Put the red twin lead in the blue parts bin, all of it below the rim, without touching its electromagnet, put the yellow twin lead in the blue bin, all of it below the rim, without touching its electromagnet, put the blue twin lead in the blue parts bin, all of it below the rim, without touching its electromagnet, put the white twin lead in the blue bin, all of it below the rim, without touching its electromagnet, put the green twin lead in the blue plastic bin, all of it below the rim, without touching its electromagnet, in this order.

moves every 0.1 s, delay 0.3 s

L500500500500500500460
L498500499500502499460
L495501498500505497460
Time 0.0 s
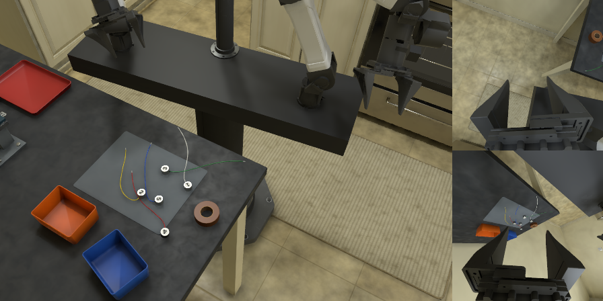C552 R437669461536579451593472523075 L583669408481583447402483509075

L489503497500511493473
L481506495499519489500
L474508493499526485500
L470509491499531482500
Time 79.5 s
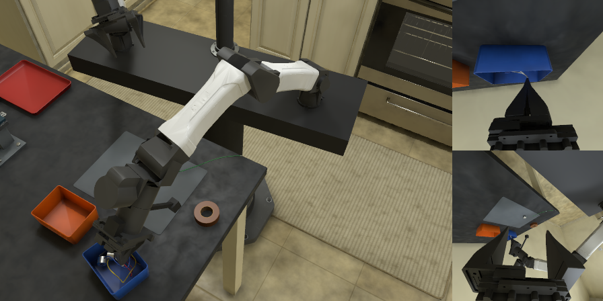C552 R437669461536579451593472523075 L446708333460574445581500441000

hold
hold
hold
hold
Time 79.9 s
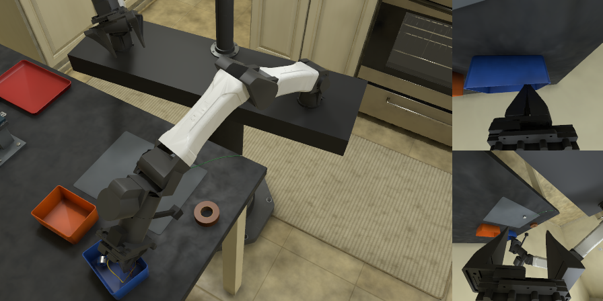C552 R437669461536579451593472523075 L446711331461574445581500441000

L502505499501501500513
hold
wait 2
L501505500
L502502502
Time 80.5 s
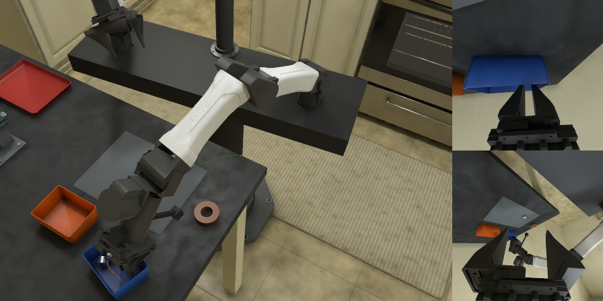C552 R437669461536579451593472523075 L447711331460574446581500441013

L505498503
L509489507501500499500
L510477509501500499500
L511462509502500499500
L510453509502500499500
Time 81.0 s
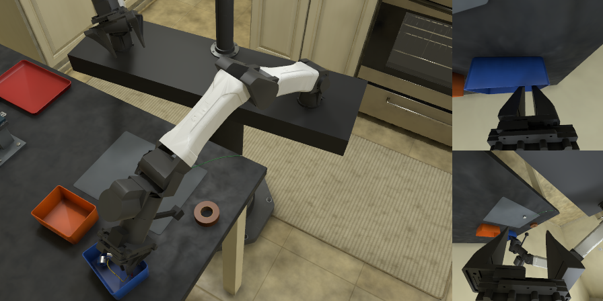C552 R437669461536579451593472523075 L446711332460574446581500441013

L506454509
L506464506
L502479504
hold
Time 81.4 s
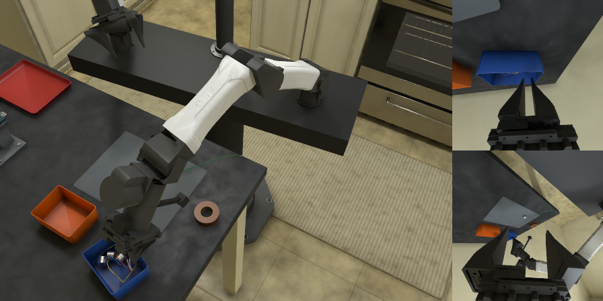C552 R437669461536579451593472523075 L450702336462577449580500441013

hold
hold
L501495506500501500507
L503496513500503499500
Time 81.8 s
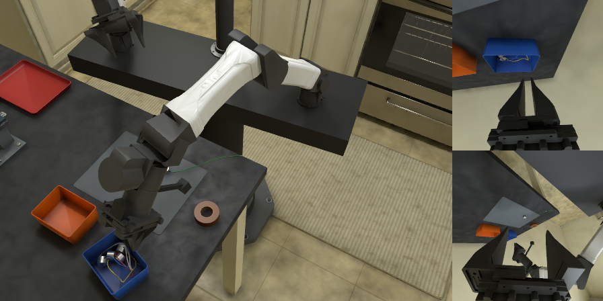C552 R437669461536579450593472523075 L452694338462577449580500441013

L509501525501505498500
L512506538503508496500
L516511551505512494500
L519512557505514493500
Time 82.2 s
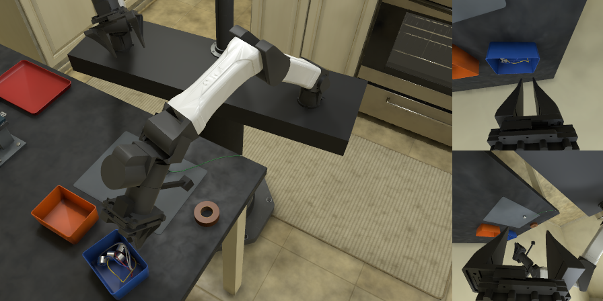C552 R437669461536579450593472523075 L453693340462577449579499439020

L521511560505514494500
L522510560505514494500
L521510559505514494500
L521510558504514494500
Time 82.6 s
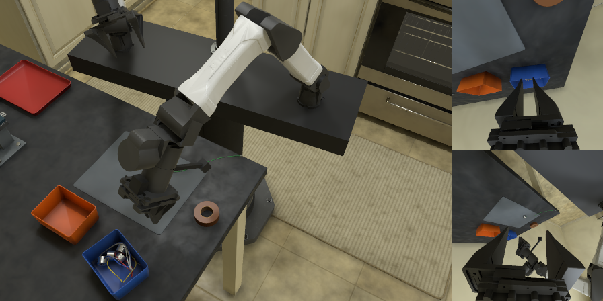C552 R437669461536579451593472523075 L459698359461583460569498428020

L522510559504514494500
L523510560505514494500
L520509556504513495500
L518509550504511495500
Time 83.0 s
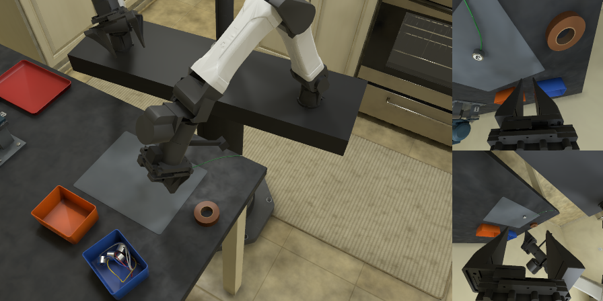C552 R437669461536579451593472523075 L467702381462588472555498417020

L514507538503508496500
L509504525502505498500
L505501513501503499500
L503500506
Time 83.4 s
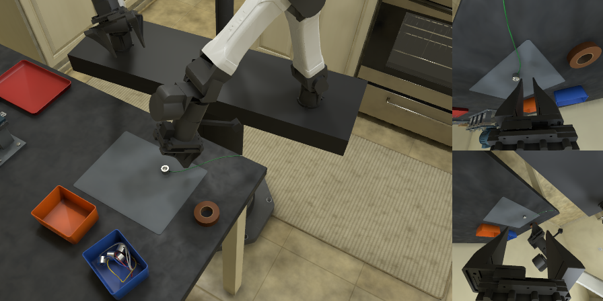C552 R437669461536579451593472523075 L474706401464592483541499409020

hold
hold
L500505502501501501500
L501512501
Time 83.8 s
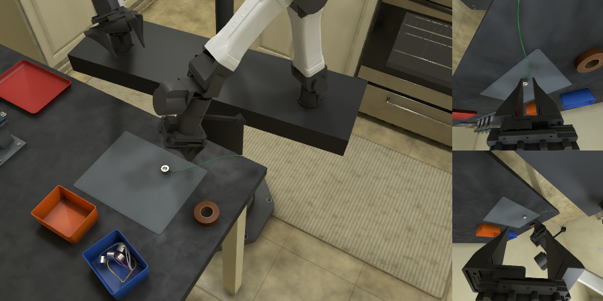C552 R437669461536579450593472523075 L476707405465593485539500408020

L502520501502501501500
L503526499503501501500
L504524499
L504518500
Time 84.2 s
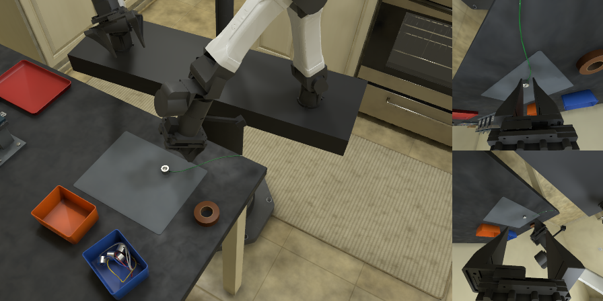C552 R437669461536579451593472523075 L476709405464592486538501408020

L503512501
L502510501
L502509500
L502509500501501499480
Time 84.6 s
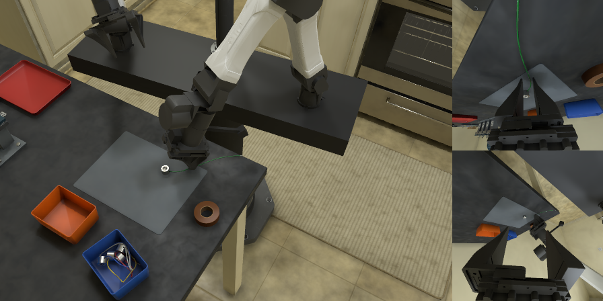C552 R437669461536579451593472523075 L477717405463592488538503407020

hold
hold
L503510501
L503509501
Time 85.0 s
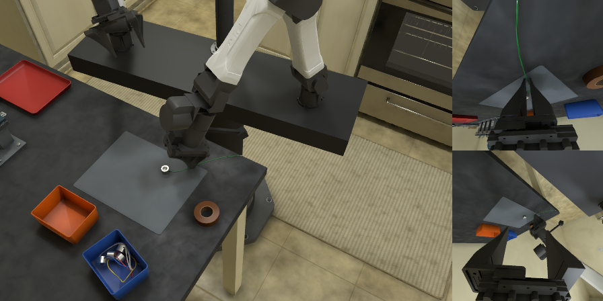C552 R437669461536579451593472523075 L477717405463592488537503407000

L502504499
L500498499500500499500
L496489496
L492480491498500499500
L489478490497500499500
L491481490
L494488495498500500500
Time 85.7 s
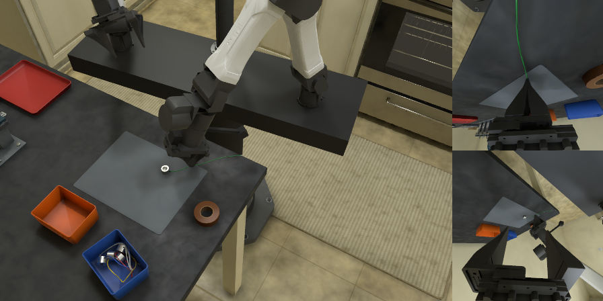C552 R437669461536579451593472523075 L477716405464593489537503407000

hold
L499497499
hold
hold
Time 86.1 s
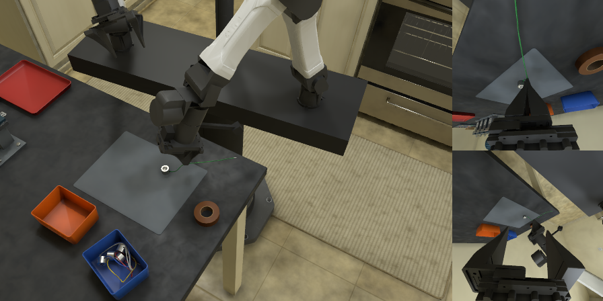C552 R437669461536579450593472523075 L474710402465593486538500407000

L493494501499500501500
L487491501499500502500
L476485501498499504500
L468481501497498505500
L468477501497497505500
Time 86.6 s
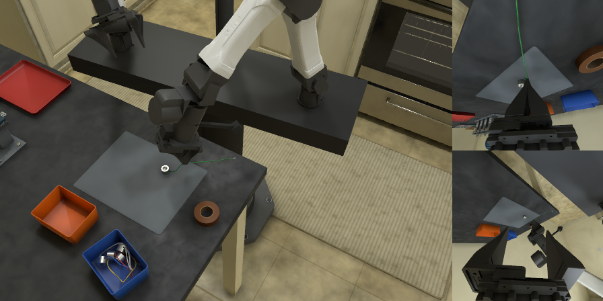C552 R437669461536579451593472523075 L473709402465593486538500407000

L474473500497496506500
L485465500497496507500
L494457500496496508500
L496447496495495509500
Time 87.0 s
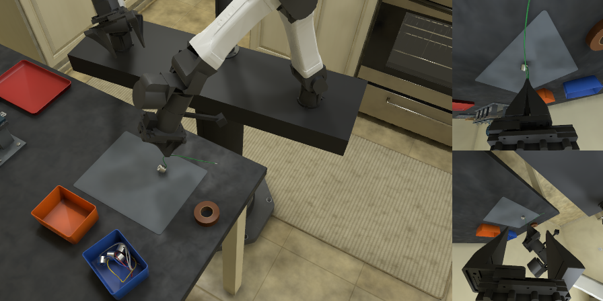C552 R437669461536579450593472523075 L462701402459589482540500408000

L494441489494495511500
L491447480494496511500
L491459471495496510500
L490474459495495508500
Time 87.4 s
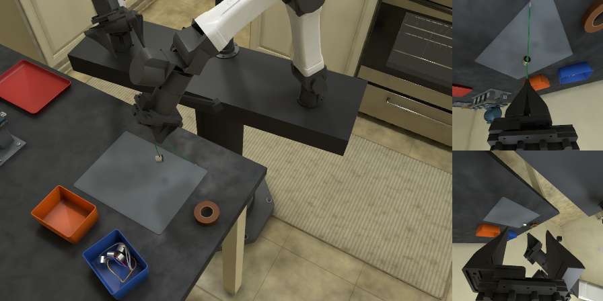C552 R437669461536579451593472523075 L460687401453585475546499411000

L488483451495495508500
L485489444494496509500
L483490441494496509500
L482489439494496509500
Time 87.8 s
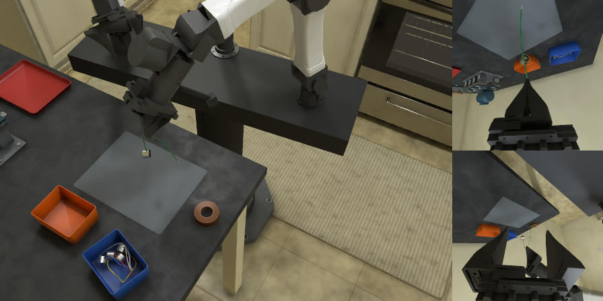C552 R437669461536579451593472523075 L456673390445577467550500414000

L481488438494496509500
L481489437493496509500
L482490439493496509500
L483491441494496509500
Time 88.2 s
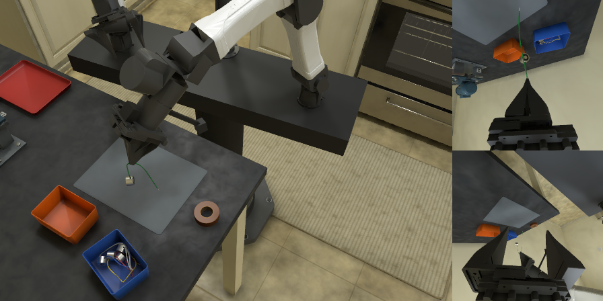C552 R437669461536579450593472523075 L450670369439568459555500417000

L485491444494496508500
L487491452495497507500
L489492460495497506500
L492492471496498505500
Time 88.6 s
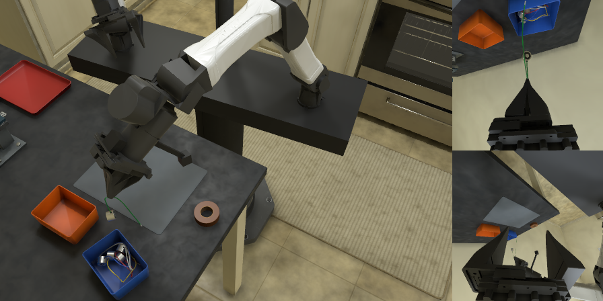C552 R437669461536579450593472523075 L444667347435559452560500420000

L495493482497499504500
L497494490
hold
hold
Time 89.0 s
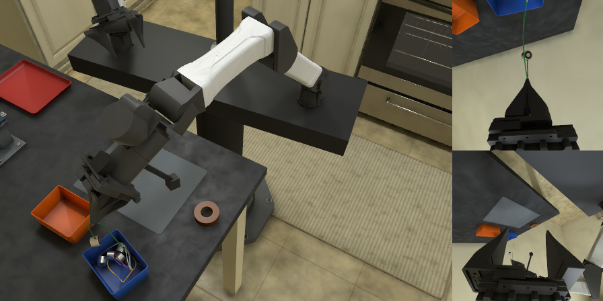C552 R437669461536579450593472523075 L441665334434553447563500422000

hold
hold
hold
hold
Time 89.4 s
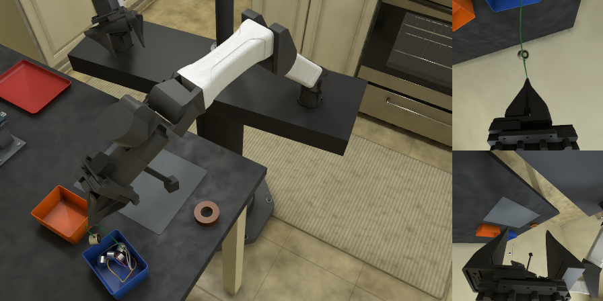C552 R437669461536579450593472523075 L440662333433550445563499422000

hold
hold
hold
hold
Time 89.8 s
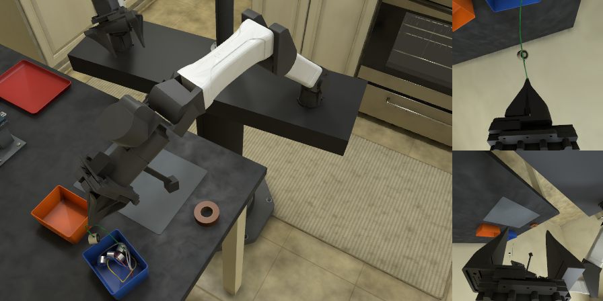C552 R437669461536579450593472523075 L440662333433550445563499422000

hold
hold
hold
hold
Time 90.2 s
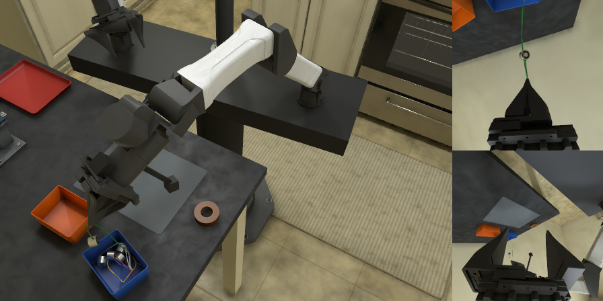C552 R437669461536579450593472523075 L440662333433550445563499422000

hold
hold
hold
hold
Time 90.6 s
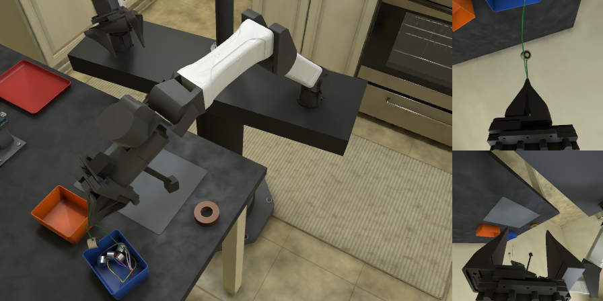C552 R437669461536579450593472523075 L440662333433550445563499422000

hold
hold
hold
hold
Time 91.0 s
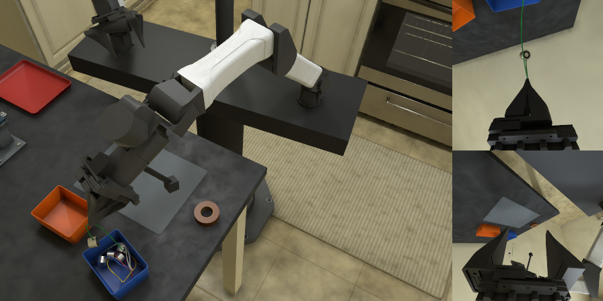C552 R437669461536579450593472523075 L440663333433550445563499422000

hold
hold
hold
hold
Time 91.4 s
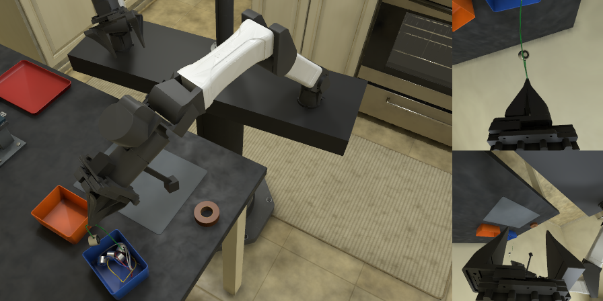C552 R437669461536579450593472523075 L440663333433550445563499422000

hold
hold
hold
hold
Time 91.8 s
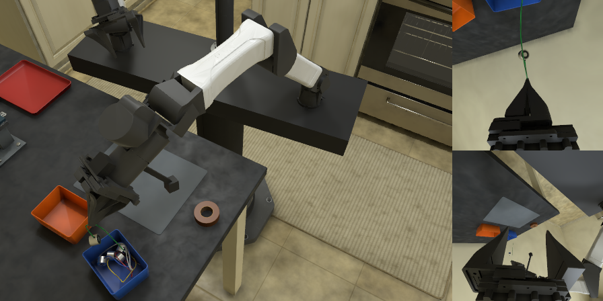C552 R437669461536579450593472523075 L440663333433550445563499422000

hold
hold
hold
hold
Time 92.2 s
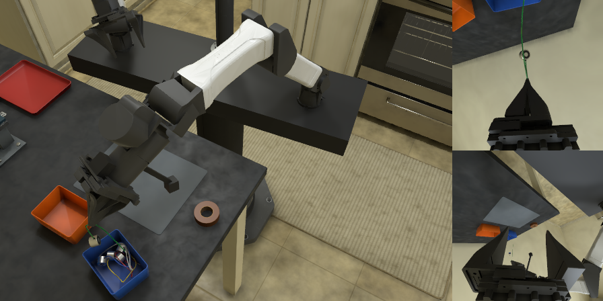C552 R437669461536579450593472523075 L440663333433550445563499422000

hold
hold
hold
hold
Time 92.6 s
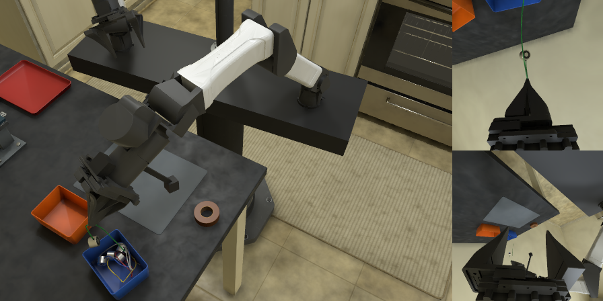C552 R437669461536579450593472523075 L440663333433550445563499422000

hold
hold
hold
hold
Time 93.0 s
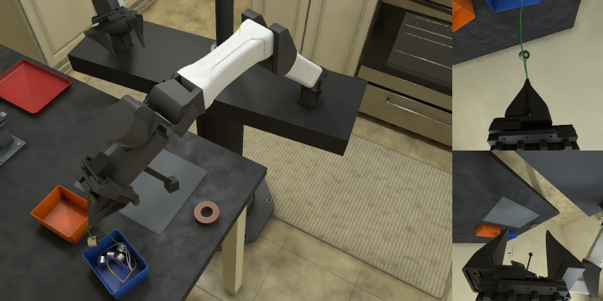C552 R437669461536579450593472523075 L440663333433550445563499422000

hold
hold
hold
hold
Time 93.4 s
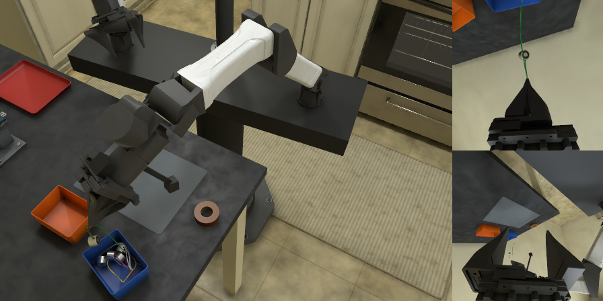C552 R437669461536579450593472523075 L440663333433550445563499422000

hold
hold
hold
hold
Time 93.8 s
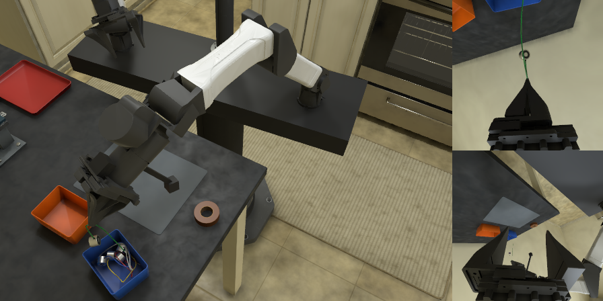C552 R437669461536579450593472523075 L440663333433550445563499422000

hold
hold
hold
hold
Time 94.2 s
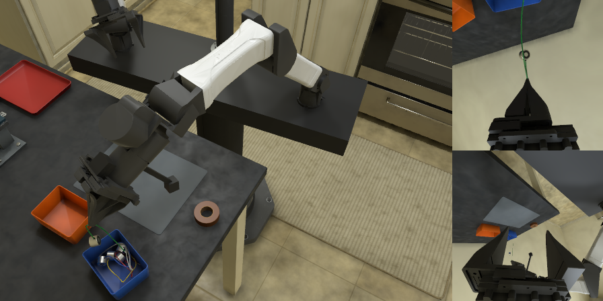C552 R437669461536579450593472523075 L440663333433550445563499422000

hold
hold
hold
hold
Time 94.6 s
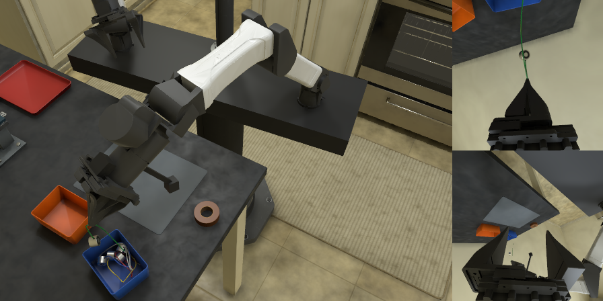C552 R437669461536579450593472523075 L440663333433550445563499422000

hold
hold
hold
hold
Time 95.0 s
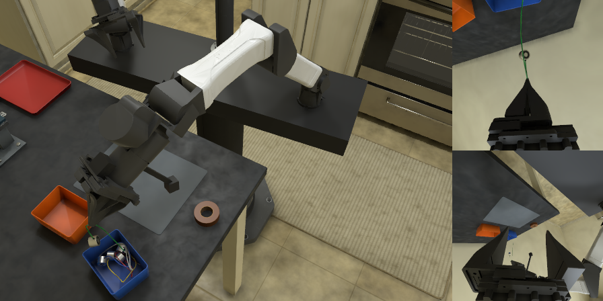C552 R437669461536579450593472523075 L440663333433550445563499422000

hold
hold
L499509498
L499511498
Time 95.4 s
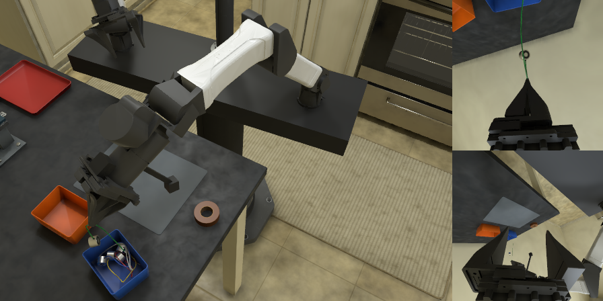C552 R437669461536579450593472523075 L440663333433550445563499422000

L499514498501501500500
L499517498
L500521497
L502525497500501500500
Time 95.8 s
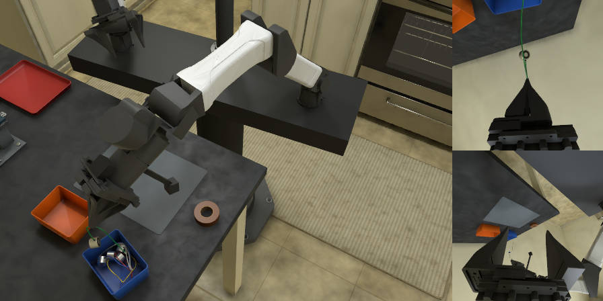C552 R437669461536579450593472523075 L440664333433551446563499422000

L507528499501501499500
L513530501501501498500
L518528502502501498500
L520526503502501498500
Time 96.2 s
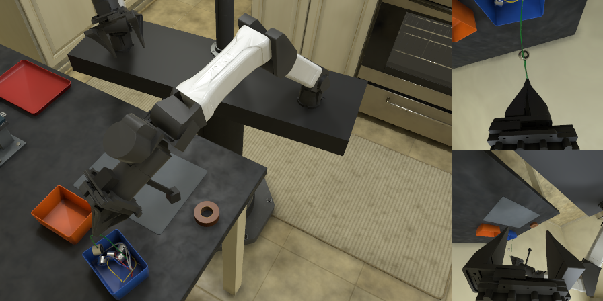C552 R437669461536579450593472523075 L440672332432551447562500421000

L520522504501501498500
L518522505501500497500
L514523503502500496500
L508524501503500495500
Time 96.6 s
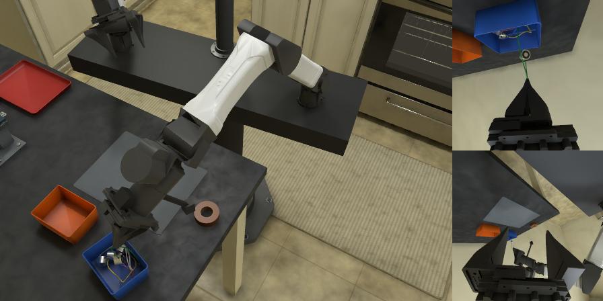C552 R437669461536579450593472523075 L447687334434557450561501421000

L500523499504501494500
L493524499504500494500
L483522498504500495500
L472519502503500496500
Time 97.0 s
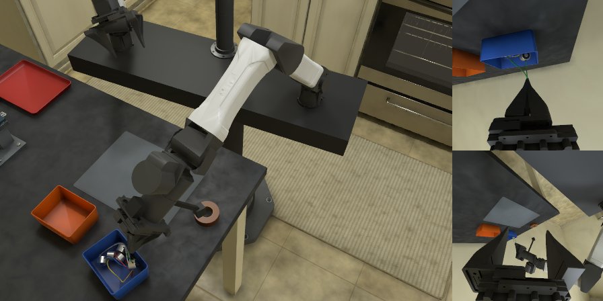C552 R437669461536579451593472523075 L451696335438562452561500421000

L463516503
L463514503499500500500
L473516499
L485516494498500502500
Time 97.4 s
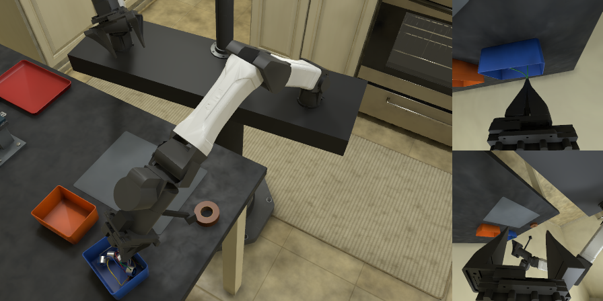C552 R437669461536579450593472523075 L445703335442569456561500421000

L494514493
L499512495
hold
L504513500502500499500
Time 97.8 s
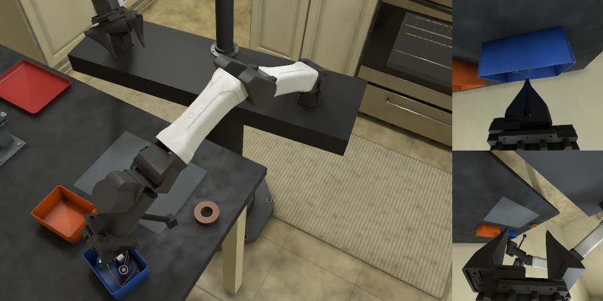C552 R437669461536579450593472523075 L437709334442567455561499421000

hold
hold
hold
L503505499500500500513
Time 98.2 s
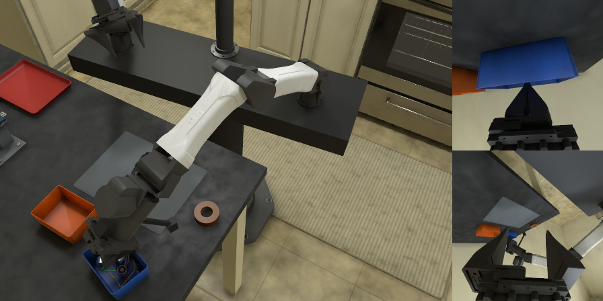C552 R437669461536579451593472523075 L436710333441566454561500421000

hold
L503506500501500499500
hold
L501500499
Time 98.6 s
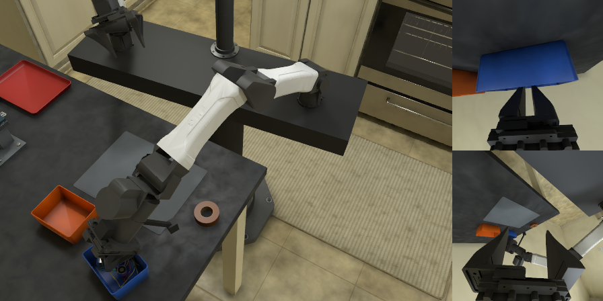C552 R437669461536579450593472523075 L436711333440566454561500421013

L503498501
L507494502
L511486506501500499500
L513476508502500497500
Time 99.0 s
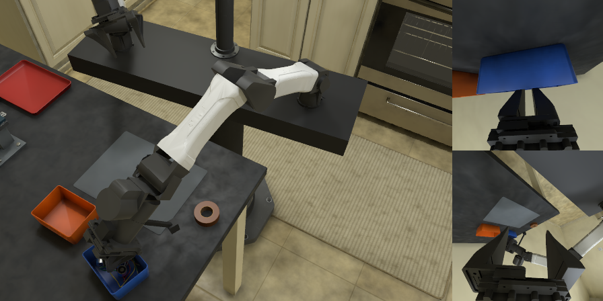C552 R437669461536579451593472523075 L436711333441567455561500421013

L515462510503500496500
L515454510504500495500
L514456509504500495500
L510464507502500497500
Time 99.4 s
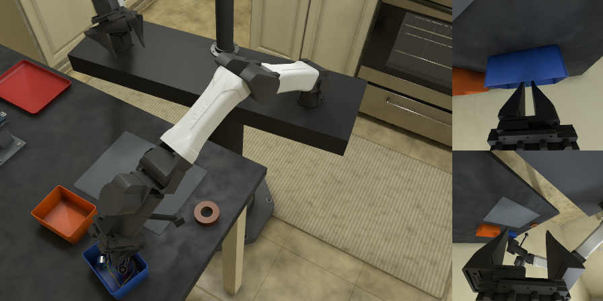C552 R437669461536579450593472523075 L440707336443569456561500421013

L507474504500500499500
hold
hold
hold
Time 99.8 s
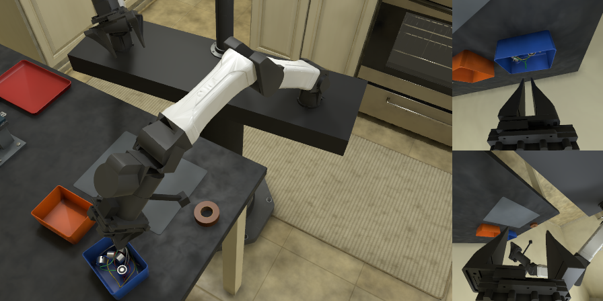C552 R437669461536579450593472523075 L445695340447575460561501421013

L499502496499499501507
L494507493497497502500
L486515488495495505500
L481524484494494506500
L481527488496495505500
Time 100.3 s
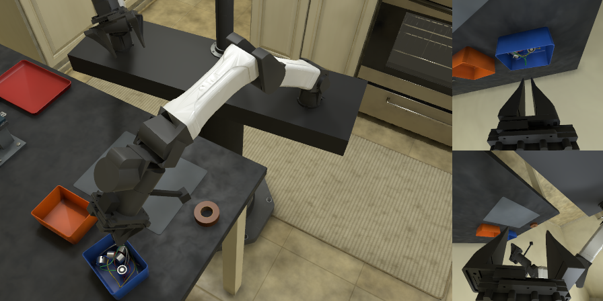C552 R437669461536579450593472523075 L444693340447574460561501420013

L486524494498496503500
L492514499499498502500
L495505500
hold
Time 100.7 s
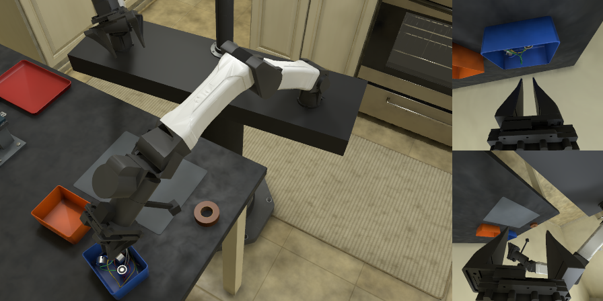C552 R437669461536579450593472523075 L439698334444567451566500425020

hold
L496506500
L493510500
L491515500
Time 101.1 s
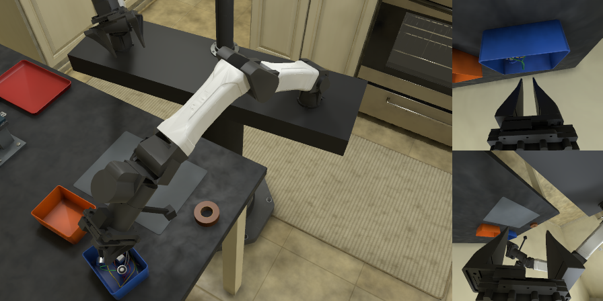C552 R437669461536579450593472523075 L437701334444566449567500426020

L491517500
L494518499
L496515499
hold
